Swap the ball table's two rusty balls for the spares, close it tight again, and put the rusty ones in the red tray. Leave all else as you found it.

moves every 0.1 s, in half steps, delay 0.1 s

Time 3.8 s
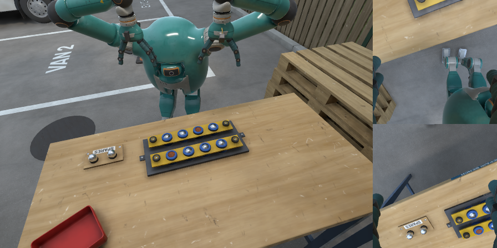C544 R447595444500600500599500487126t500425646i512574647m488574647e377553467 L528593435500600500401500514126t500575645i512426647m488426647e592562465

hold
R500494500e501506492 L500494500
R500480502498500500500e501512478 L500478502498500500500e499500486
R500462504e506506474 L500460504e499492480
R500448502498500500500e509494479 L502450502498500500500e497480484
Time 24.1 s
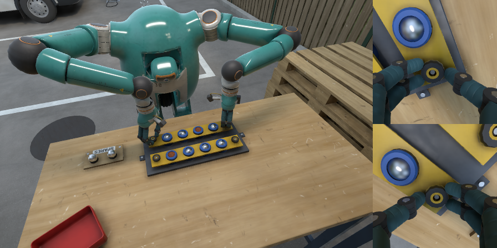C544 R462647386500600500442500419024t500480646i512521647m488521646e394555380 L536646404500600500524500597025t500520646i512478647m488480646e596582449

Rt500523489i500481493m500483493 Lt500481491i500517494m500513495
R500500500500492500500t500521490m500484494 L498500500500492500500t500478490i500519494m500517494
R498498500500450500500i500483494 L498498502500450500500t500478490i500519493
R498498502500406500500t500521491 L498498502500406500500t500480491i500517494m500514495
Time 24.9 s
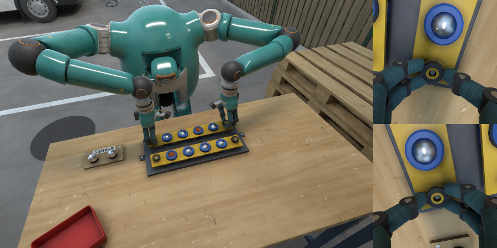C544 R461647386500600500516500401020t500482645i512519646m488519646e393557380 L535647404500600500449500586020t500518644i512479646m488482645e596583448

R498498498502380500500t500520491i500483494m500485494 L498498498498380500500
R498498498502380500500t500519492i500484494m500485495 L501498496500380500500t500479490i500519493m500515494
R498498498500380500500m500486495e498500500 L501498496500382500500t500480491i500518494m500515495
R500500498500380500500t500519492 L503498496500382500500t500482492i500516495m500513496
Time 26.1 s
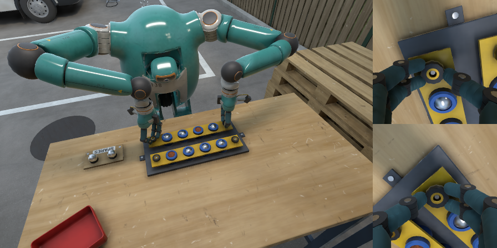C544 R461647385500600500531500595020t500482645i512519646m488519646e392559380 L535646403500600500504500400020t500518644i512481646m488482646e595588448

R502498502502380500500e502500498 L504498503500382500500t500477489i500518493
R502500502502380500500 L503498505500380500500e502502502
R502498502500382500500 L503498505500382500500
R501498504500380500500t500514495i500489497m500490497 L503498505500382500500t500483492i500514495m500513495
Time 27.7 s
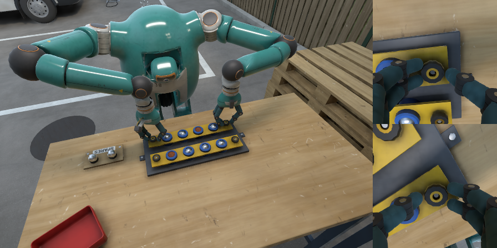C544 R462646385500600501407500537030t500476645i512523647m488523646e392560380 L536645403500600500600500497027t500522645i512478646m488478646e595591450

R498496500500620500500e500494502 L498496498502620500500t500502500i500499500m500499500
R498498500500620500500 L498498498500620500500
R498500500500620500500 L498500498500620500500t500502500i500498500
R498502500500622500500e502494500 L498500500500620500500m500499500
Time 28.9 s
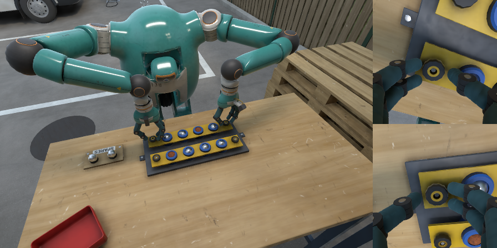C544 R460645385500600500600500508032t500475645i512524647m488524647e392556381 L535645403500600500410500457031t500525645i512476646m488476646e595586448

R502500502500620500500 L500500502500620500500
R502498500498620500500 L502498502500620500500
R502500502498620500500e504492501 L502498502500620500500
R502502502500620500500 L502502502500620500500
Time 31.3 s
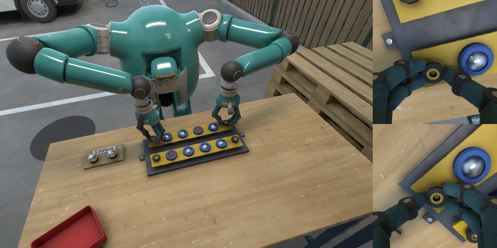C544 R461646386500600500596500470019t500482644i512518646m488518646e393556381 L535646403500600500400500494019t500518644i512481646m488482646e595586448

R500500498500380502500 L502498498500382500500i500520492
R500498498500380502500t500521491 L502498498500382500500m500519492
R500500498500380500500t500520491i500484494 L502500498500380500500t500476489
R502500498500380500500e500502500 L504498499500380498500
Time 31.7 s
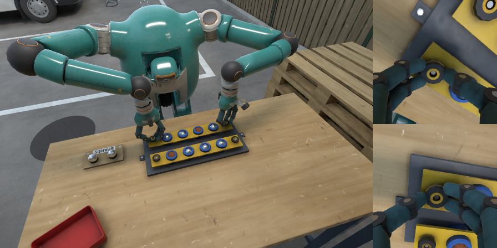C544 R461646385500600500583500555019t500482644i512518646m488518646e392557380 L535646403500600500441500419019t500518644i512481646m488482646e595588449

R502498498500380502500t500519492m500483494 L504498501500382498500
R502498500500380502500 L504500501498382500500e502500502
R502500500502380500500i500485495m500484494 L504498501498380500500t500477490i500519493m500518493
R502500500502380500500e502500498 L504498503500380500500
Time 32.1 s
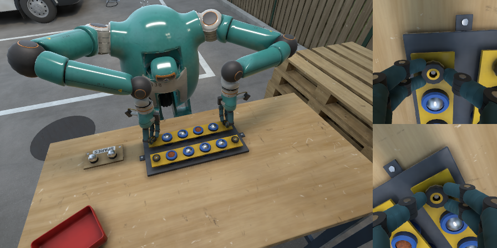C544 R461646385500600500509500600020t500481644i512518646m488518646e392558380 L535646403500600500526500403019t500518644i512482646m488482646e595590449

R502498500500382500500t500519492i500486495 L504500503500382500500t500478490i500518493
R502498502500382500500 L504500503500382500500
R502500502500380500500t500514495i500489497m500488496e500502500 L502498502500382500500t500484493i500513495m500513495
R502500502500380500500t500505499i500496499m500496499 L501498504500380500500t500494498i500505499m500505499
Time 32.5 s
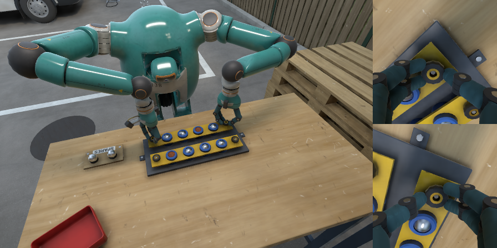C544 R461646385500600500429500570020t500481644i512518646m488518646e392559380 L536646403500600500591500459020t500518644i512481646m488482646e595591449

R502498502500388500500t500499500i500501500m500501500 L501500504500388500500t500501500i500499500m500499500
R502500502500430500500t500498500i500502500m500502500 L500500502500430500500t500502500i500498500m500498500
R500500502500474500500t500497500i500503500m500503500 Lt500503500i500497500m500498500
hold
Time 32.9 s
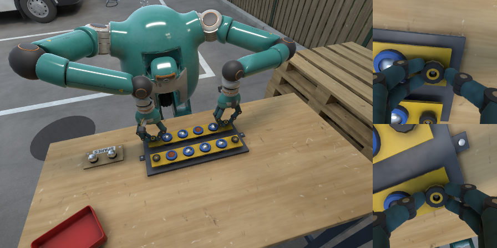C544 R462646385500600500400500504024t500479645i512520646m488520647e392560380 L536646403500600500595500531024t500520645i512479647m488480646e595593450

R500500500m500502500 L500500500500500500500m500499500
Rt500499500i500502500m500502500
R500500500500510500500t500498500 L500498500500508500500
R500496500500550500500e502490502 L500496500500550500500t500501500
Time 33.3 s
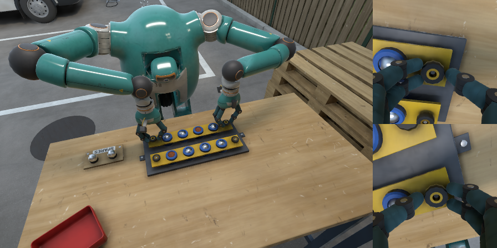C544 R462646385500600500400500502028t500477645i512523646m488523647e392560380 L536646403500600500595500532027t500522645i512477647m488478646e595593450

R500492498500594500500i500501500m500501500 L500492500500594500500t500502501i500499500m500499500
R500492498500614500500 L500492498500614500500
R498494498500618500500e500492502 L500494498500618500500m500499500
R498496498498618500500 L498496498500618500500t500501500m500499500
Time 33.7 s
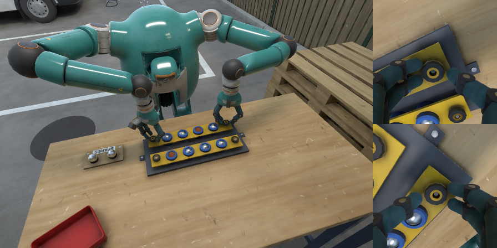C544 R462645385500600501424500565031t500476645i512524647m488524647e392558380 L536645403500600500594500465030t500524645i512477647m488477646e595591450

R498498498498620500500e500490502 L498498498500618500500m500499500
R498500500500620500500 L498500498500618500500
R498498500500618500500 L498500500500618498500
R498500502500618500500t500499500e500492502 L498500500500618498500
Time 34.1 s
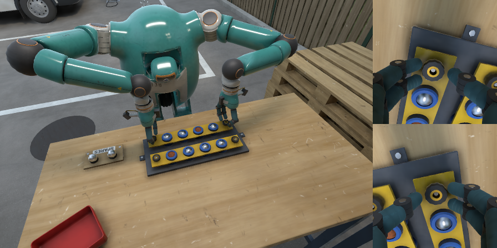C544 R461644385500600500502500600031t500476645i512524647m488524647e392557381 L536644403500600500533500406031t500525645i512476647m488477647e595590449

R498500502498618500500 L498500500500618500500
R498500502498620500500 L498498502500618500500
R498502502500620500500e502494500 L498500502502618500500e502486498
R500500502500618500500 L498500502502618500500
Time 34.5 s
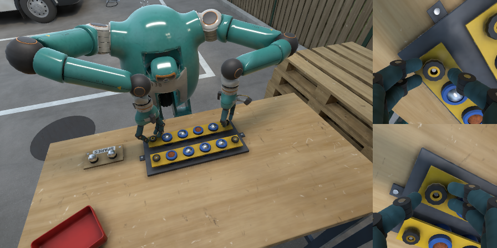C544 R461645385500600500579500561032t500475645i512524647m488524647e392556381 L535644403500600500448500415031t500525645i512476647m488476647e595588449

R500498502500618500500 L500500502500618500500
R500500502500620500500e502492500 L500500502500618500500
R500500502498620500500 L500500502500618500500
R502500502498618500500 L500500502500618500500
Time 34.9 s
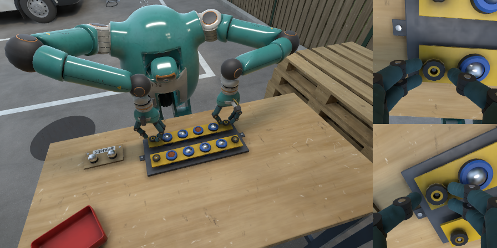C544 R461645386500600500597500477032t500475645i512524647m488524647e393554381 L535644403500600500401500486031t500525645i512476647m488476647e595586448

R502500502500618500500e506492501 L500500502500618500500
R502504500500618500500 L502504502500618500500
R502506500498614500500t500503500i500496500m500495500 L502506502502614500500t500496500i500504500m500504500
R502508500498590500500t500504500i500495500e506498499 L502508502502588500500t500495500i500505500m500505500
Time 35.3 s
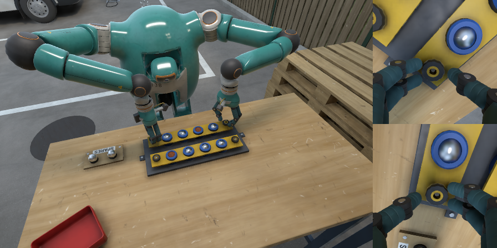C544 R461645386500600500545500411032t500475645i512524647m488524647e394553381 L535645404500600500426500567031t500525645i512476647m488476647e596585448

R502508500500560500500t500504500m500495500e506498499 L500506500500558500500i500505500
R500504500500530500500t500504500i500501500m500500499e502500500 L500504500500530500500t500497499i500503499m500502499
R500502502500510500500t500503499i500498499m500496499 Lt500488495i500510496m500509497
Rt500512495i500490496m500489496 Lt500479490i500517493m500516494
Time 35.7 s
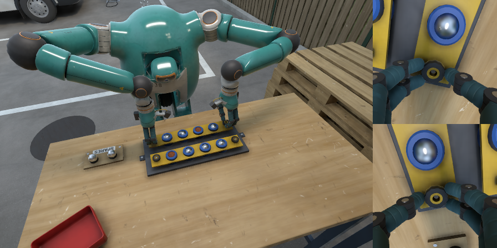C544 R461646386500600500508500400025t500479645i512521647m488521647e395553381 L535646404500600500456500590024t500520645i512479647m488480646e596585449

Rt500520491i500481493m500481493 Lt500477488i500520492m500519492
R500500502500492500500t500525488i500478491m500477491 L500500500500492500500t500476488i500520492m500520492
R498498502500454500500 L498500500500454500500t500474487i500522491m500521491
R496498501502412500500t500522490i500481493m500480492 L498498500500412500500t500473486i500524490m500522491
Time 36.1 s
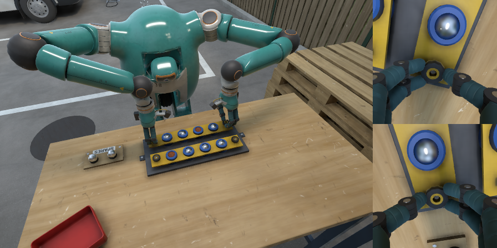C544 R461646386500600500514500401019t500482644i512518645m488519646e395553381 L535646404500600500450500587019t500518644i512481646m488482645e596585449

R496498499502390500500t500523488i500480492m500478491e494502501 L498498498498392500500
R498498500500386500500t500525488i500478492m500477491 L498498498498390500500e500500500
R498498500500386500500t500524488i500479492 L498498498500388500500i500523491
R498498498502388500500t500522490i500481493m500479492 L500498498500388500500
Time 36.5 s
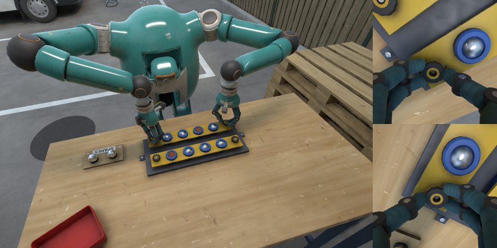C544 R461646386500600499581500441019t500482644i512518646m488519646e394554381 L535646404500600500403500526019t500518644i512481646m488482645e595586449

R498500498502388500500t500516493i500486495m500484494e496502499 L501498496500388500500t500474487m500521492
R498498498500388500500t500515494i500487495m500485495 L501500496498388500500
R500498498500386500500t500514494m500486495 L502498498498388500500
R501500496500386502500i500488495e500504500 L502498498500388500500t500475488i500521492m500520492
